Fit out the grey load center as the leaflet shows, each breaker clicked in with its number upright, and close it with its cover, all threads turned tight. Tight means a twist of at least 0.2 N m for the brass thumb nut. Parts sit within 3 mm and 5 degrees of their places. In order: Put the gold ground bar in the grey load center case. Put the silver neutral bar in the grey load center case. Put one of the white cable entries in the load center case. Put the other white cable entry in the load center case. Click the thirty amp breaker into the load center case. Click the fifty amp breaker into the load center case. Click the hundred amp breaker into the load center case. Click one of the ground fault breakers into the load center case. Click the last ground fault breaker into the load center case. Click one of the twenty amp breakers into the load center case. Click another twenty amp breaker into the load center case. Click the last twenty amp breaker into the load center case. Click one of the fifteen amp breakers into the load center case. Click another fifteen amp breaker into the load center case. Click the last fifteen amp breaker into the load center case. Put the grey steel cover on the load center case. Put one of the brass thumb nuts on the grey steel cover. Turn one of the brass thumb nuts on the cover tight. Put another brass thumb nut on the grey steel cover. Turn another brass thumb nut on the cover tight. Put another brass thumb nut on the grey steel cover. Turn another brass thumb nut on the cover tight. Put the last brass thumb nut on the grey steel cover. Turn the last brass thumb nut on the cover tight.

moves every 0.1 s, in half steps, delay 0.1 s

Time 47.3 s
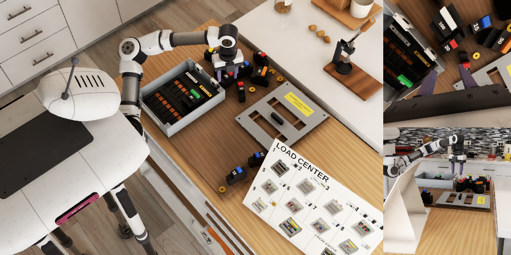C557 R518840525499600499598501518053e431803530

R625504551502554498500
R611510546502552498500
R589518539500546498500
R560526527502536498500
R533528516502526498500
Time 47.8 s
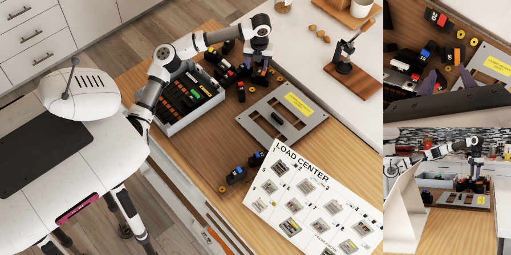C557 R547842537499600499596500473053e462808524

R514520507502516498500
hold
hold
R500500500
R500502500
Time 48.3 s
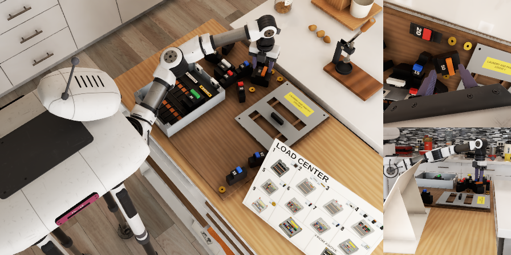C557 R551846539500600500592500460053e466810522

R500514502
R502526504500498500500
R502536502
R502536500
R500528500
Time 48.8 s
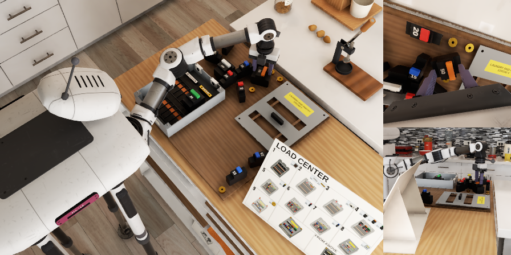C557 R552852540500600500592500461053e465812523

R500516500
R500508500
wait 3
R500500500500500500460
R500500500500500500460
R500500500500500500460
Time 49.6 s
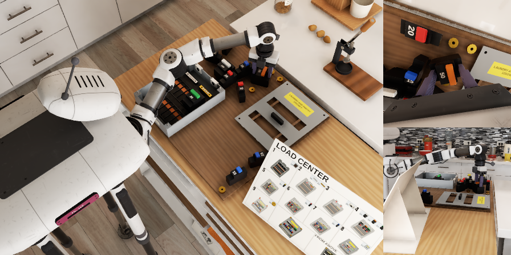C557 R552855540500600500592500461053e464814524

hold
R500500500500500500460
R500500500500500500490
R500500500500500500490
R500500500500500500490
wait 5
R500492500
R500482500
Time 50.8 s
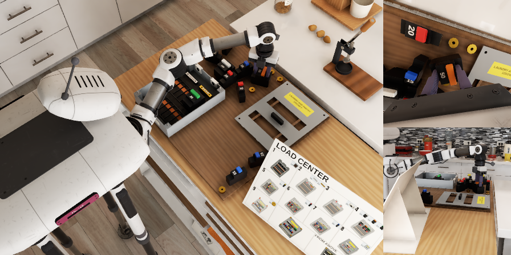C557 R552855540500600500592500461039e464814524

R500468500
R498456498
R490428497500492500500
R476406494500484500500
R445400486500474498500
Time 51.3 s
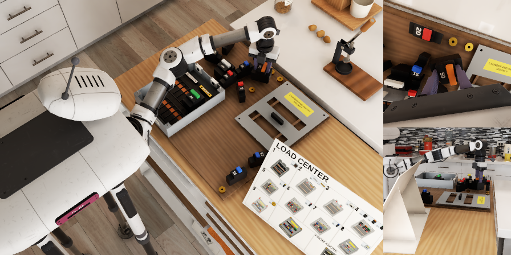C557 R551848540500600500592500462039e465810523

R413414479500468500500
R388442474500460500500
R374468471500456502500
R366490468498454502500e364488526
R366496468498454502500e364492516
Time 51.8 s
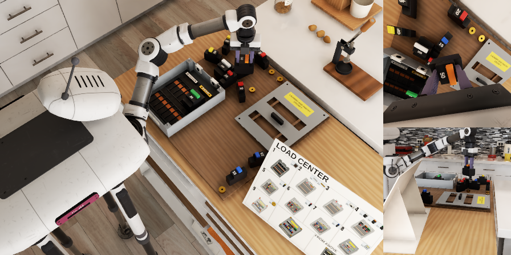C557 R529828534501600501600499492039e444799526

R366500466498452500500
R366498466498452500500
R364500466498452502500
R368502468498454502500
R384506471498458502500e388512474
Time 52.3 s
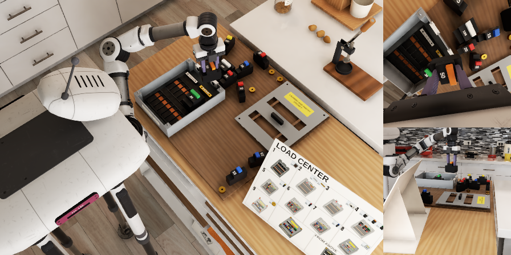C557 R499827526501600500596499529039e409796526

R403512477498462502500e409524479
R435522485498470502500e437522485
R463524491498478500500
R484518495500488500500
R494506498500494500500
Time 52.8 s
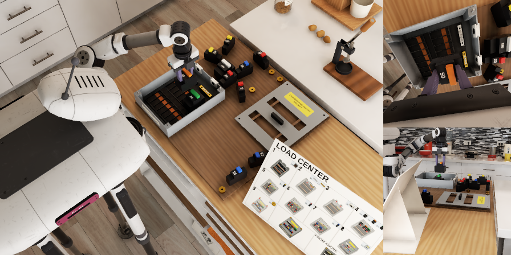C557 R475831520500600500581500558039e388800520

R500500500
hold
hold
R500504500
R500510502
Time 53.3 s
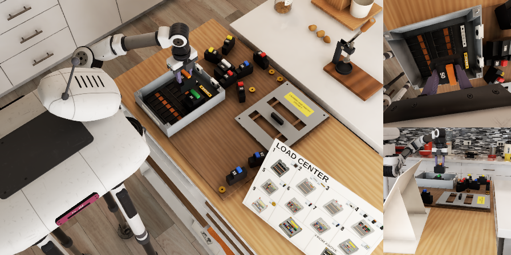C557 R474832520500600499579500561039e387800520

R500518502
R500524500
R500528498
R500526500
R498516500
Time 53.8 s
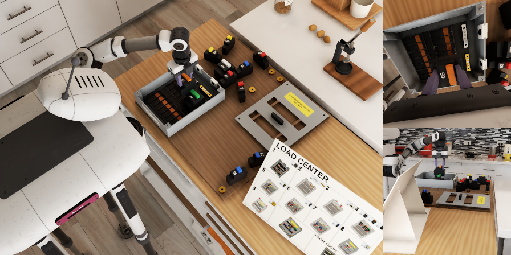C557 R474838520500600499579500561039e386802521

R500506500
hold
R500498500
R500500500
R500510500
R500522500
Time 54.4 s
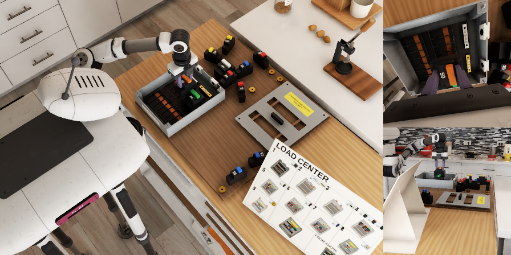C557 R474840520500600500579500561039e386803521

R500532500
R500536500
R500534500
R498528500
R500520500
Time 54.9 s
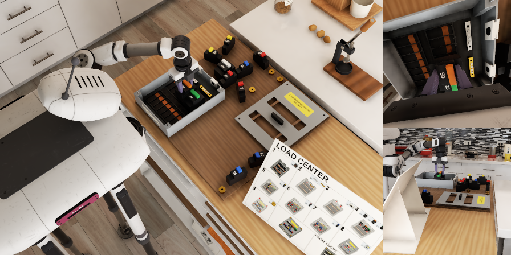C557 R474848520500600499579500561039e385806522

R500516500
R500514498
R500514500e500514506
R500516500
R500520500
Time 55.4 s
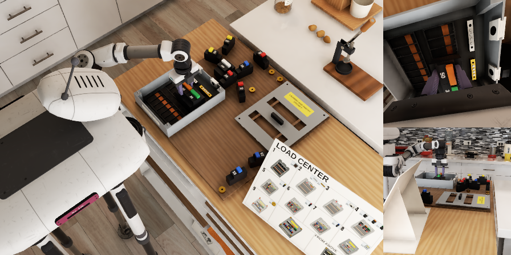C557 R474852520500600500579500561039e384808522

R500522500
R500518500
R500510500
R500502500
R500498500
R500494500
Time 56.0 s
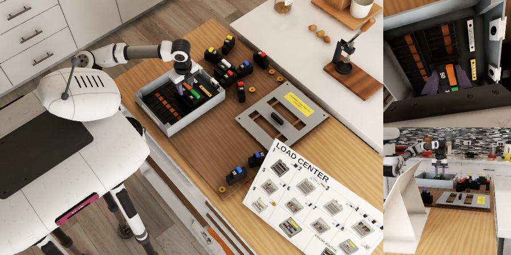C557 R473852520500600500579500561039e384808523

hold
hold
R500498500
R500504500500500500511
R500506500
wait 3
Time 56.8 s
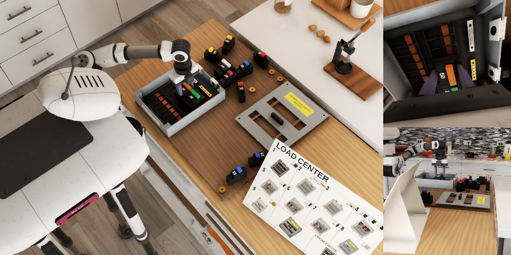C557 R474852520500600500579500561047e384808523

hold
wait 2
R498498498
R498488498
R498476500
R504466504
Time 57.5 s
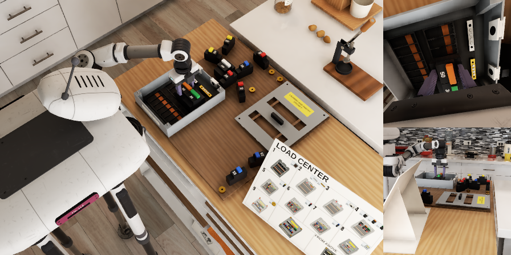C557 R473850520500600500579500561050e385808522

R529456520
R559452541500500500503
R587466565
R606486578500500500500e610492532
R616498585e620506533
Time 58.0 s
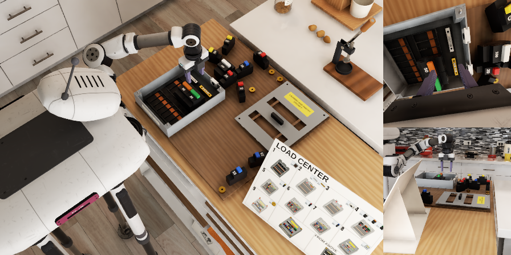C557 R486841530500600499579500561053e396802525

R614504583
R601510574
R582516560
R555526540
R532530524
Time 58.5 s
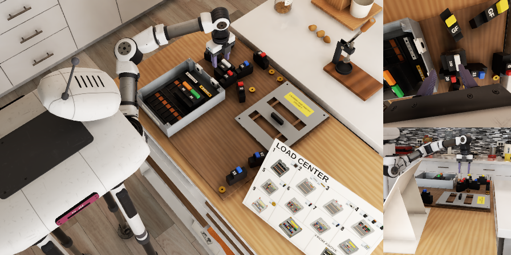C557 R511843548500600499579501561053e423804531

R513522511
R504510504
hold
hold
R500514502
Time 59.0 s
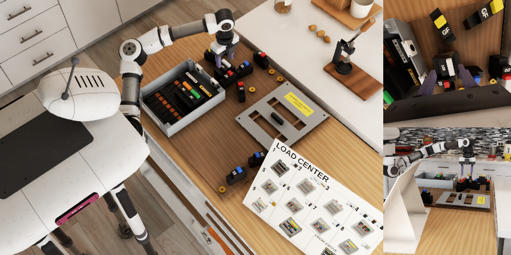C557 R514846550500600500579500561053e427806531

R500526502
R498536502
R500534500
R500526500
R500518500
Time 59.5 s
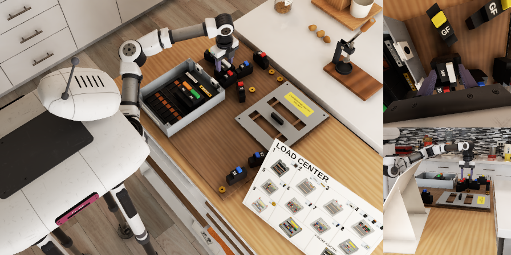C557 R514853550500600500579500561053e426809532

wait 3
R500500500500500500460
R500500500500500500460
R500500500500500500460
hold
R500500500500500500460
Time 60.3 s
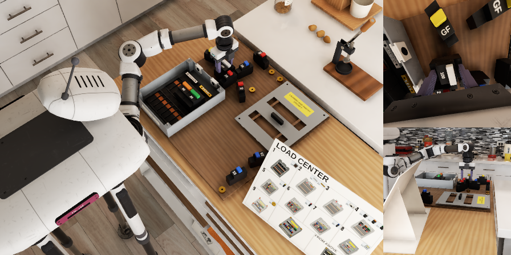C557 R514855550500600500579500561048e426810533

R500500500500500500490
R500500500500500500490
R500500500500500500490
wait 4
R500492500
R500482500
R500470498
R500458498
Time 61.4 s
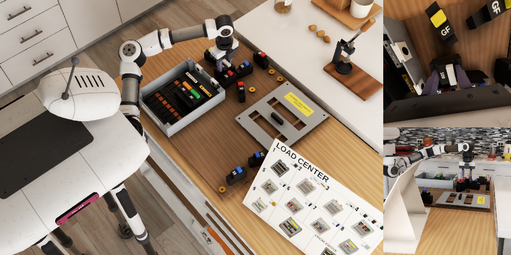C557 R514853550500600500579500561039e426809533

R492432497
R478410494
R447408486
R418422476
R394448470e403484485
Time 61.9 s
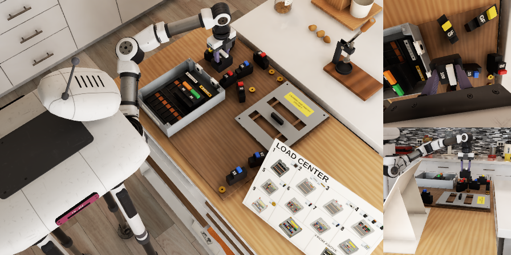C557 R511838549500600500579500561039e424801529

R382472467
R376494467
R376504465
R382522465
R392542468
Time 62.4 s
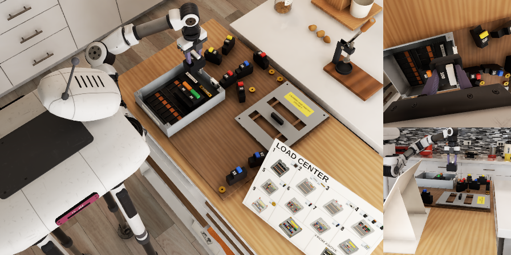C557 R480830540501600500579499561039e396799524

R419560478
R449568486e445548490
R475562492
R490546497
R498524498
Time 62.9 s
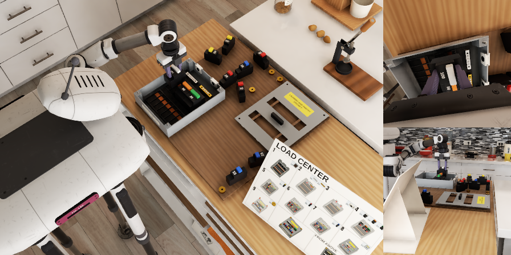C557 R463842535500600500579500561039e377809518

hold
hold
hold
R500502502
R500506502
R500512500
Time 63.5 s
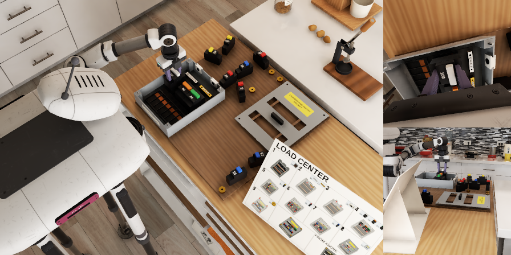C557 R462847535500600500579500561039e376811519

R500514500
R500514500
R500514500
R500516500
R500516500
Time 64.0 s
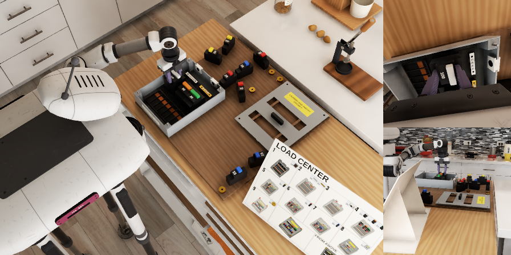C557 R462851535500600500579500561039e375812519

R500516500
R500520500
R500522500
R500518500
R500510500
R500502500
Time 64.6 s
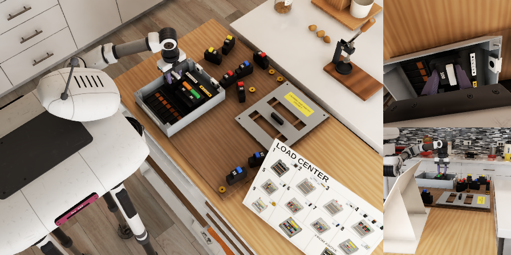C557 R462852535501600500579500561039e375813519

R500498500
R500494500
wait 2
R500498500
R500504500500500500511
R500506500
hold
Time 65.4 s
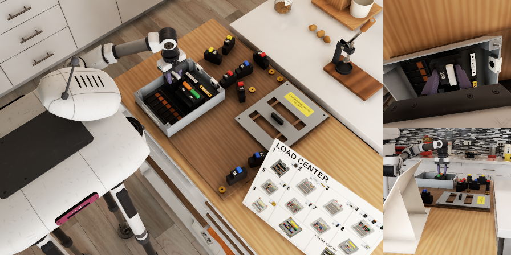C557 R462852535501600500579500561039e375813519

hold
hold
hold
R498496500
R498488498
R500476500
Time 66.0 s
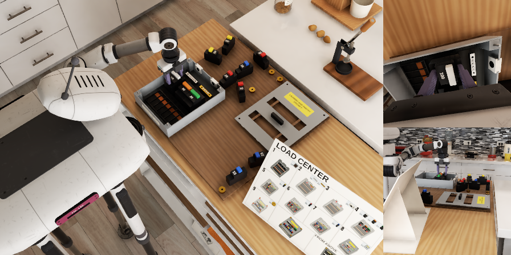C557 R462852535500600500579500561050e375813519

R504466504
R526456522500498500500
R553452544498494500503
R581468568498490500500e589478539
R596486583500488500500e607488544
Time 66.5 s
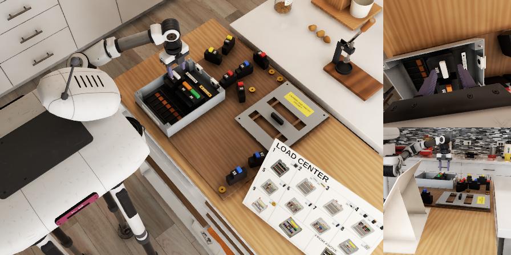C557 R467843539501600499578500563050e381807521

R605498592502486500500
R605500592502482500500
R605502592502482500500
R605502592502482500500
R606502590502482500500
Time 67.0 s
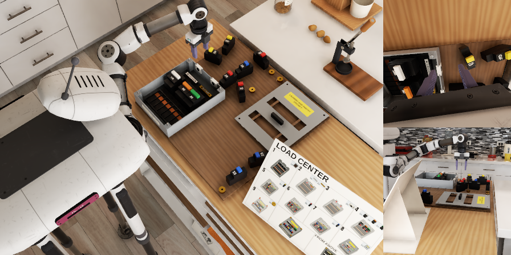C557 R492841562500600498569501573053e411805530

R602502588502482498500
R590510579502484498500
R575518566504486500500
R551526546504488500500
R530530526502490500500
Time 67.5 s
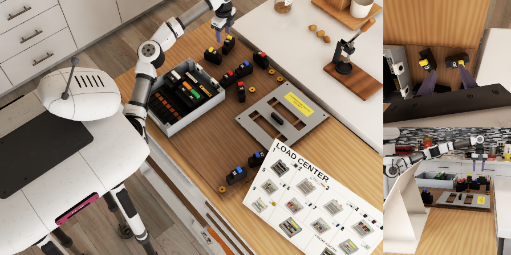C557 R516842582500600498558501582053e448808529

R511522515
hold
R502502502
R500502500502500500500
hold
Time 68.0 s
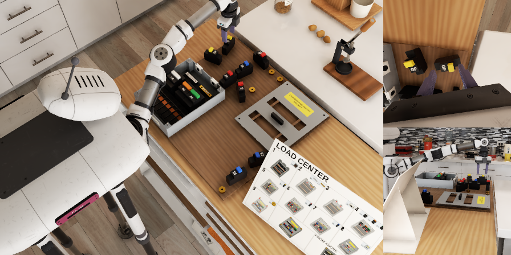C557 R520846586500600499554501584053e455810527

hold
R500512500
R500526502
R500536502
R500534502
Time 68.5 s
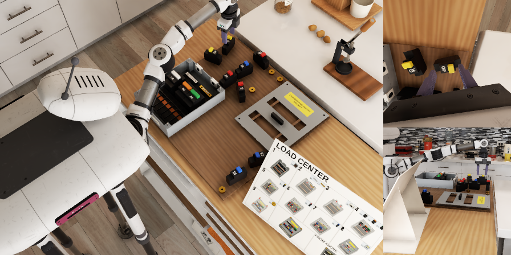C557 R520848586500600500554500584053e454812528

R500526500
R500518500
hold
hold
hold
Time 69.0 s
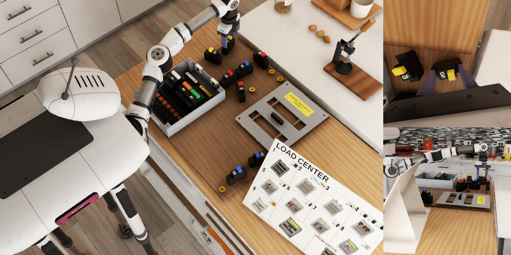C557 R520855586500600500554500584053e451814530

R500500502500498498460
R500500502500498498460
R500500500500500500460
hold
R500500500500500500460
R500500500500500500490
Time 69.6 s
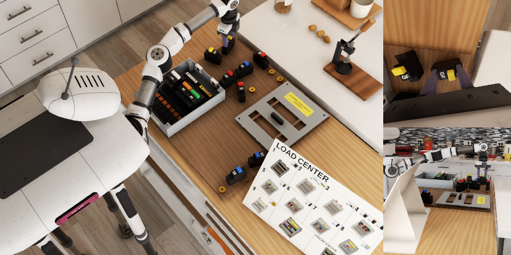C557 R520855586500600500554500584040e451814530

R500500500500500500490
R500500500500500500490
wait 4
R498478498500502500500
R496454496500504500500
R489426487500508500500
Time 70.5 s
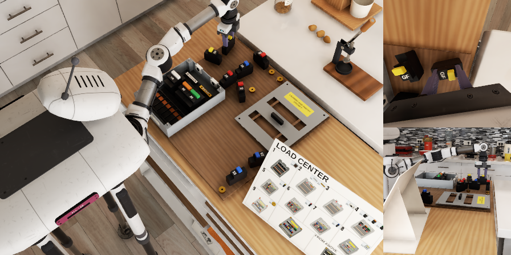C557 R519854586501600499554500584039e451814530

R480414476500510500500
R461410457500512500500
R443418436500512500500
R426440418500512500500
R419462410498512500500e371478504
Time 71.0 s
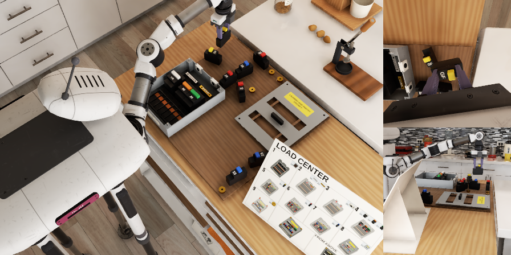C557 R514836580501600500560500580039e441803529

R415482405498514502500
R413494403498514502500
R413498401498514500500
R411500401496512500500
R411500401496512500500e397506476
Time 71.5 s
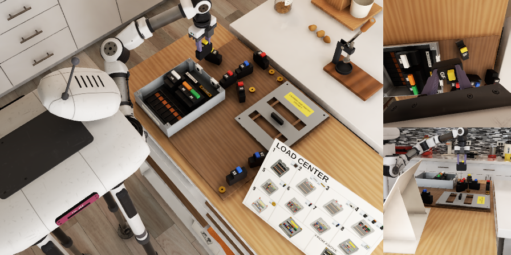C557 R491829554501600501570499572039e409798527

R415500403498512502500e408512475
R424504414498512502500e420512474
R437510429498512502500
R458516451498508500500
R474518470498506500500
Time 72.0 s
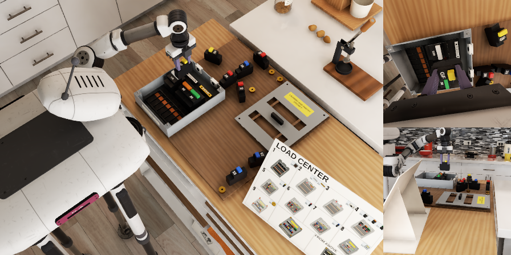C557 R471829531500600500577500564039e386800520

R489514485
R496506496
hold
hold
R500504500
R500510500
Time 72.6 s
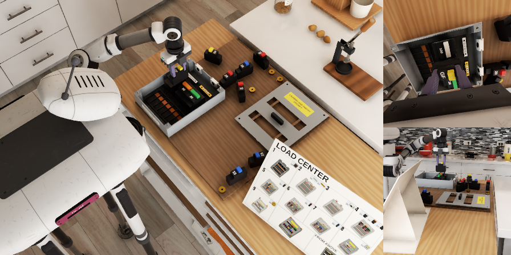C557 R468832527500600499579500562039e383802519

R500516500
R500518500
R500520500
R500520500
R500520500
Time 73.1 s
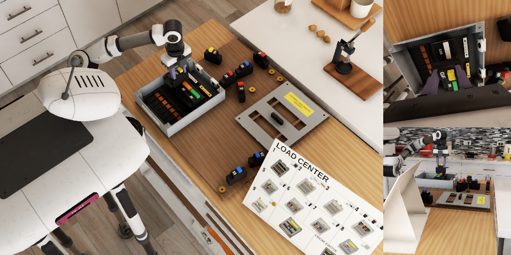C557 R468836527500600499579500562039e382804519

R500518500
hold
R500504500
hold
hold
R500510500
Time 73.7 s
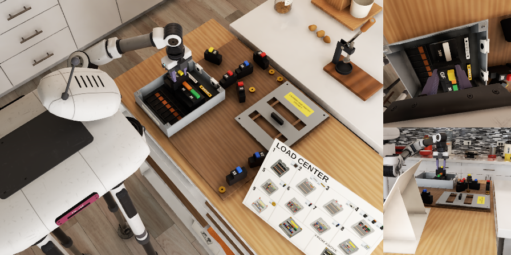C557 R468840527500600499579500562039e381806520

R500524500
R500534500
R500536500
R500534500
R500528500
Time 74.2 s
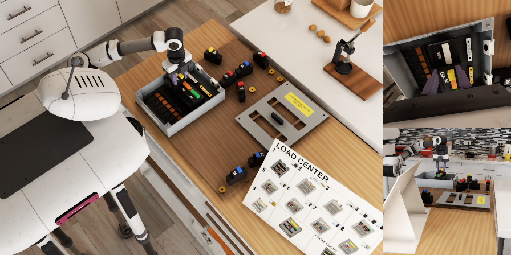C557 R468846527500600499579500562039e380808520

R500522500e494516504
R500518500e498514504
R500516500e498514504
R500518500
R500524500
